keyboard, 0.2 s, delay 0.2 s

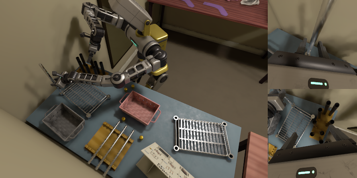R -333 732 801, -50 87 -4, -8 1 100, 110. L -579 827 636, -86 47 18, 20 -1 98, 38. Base. Camera 986, -2 82 57, 100 2 0

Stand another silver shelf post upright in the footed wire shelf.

L> d29 r13 s8 k1
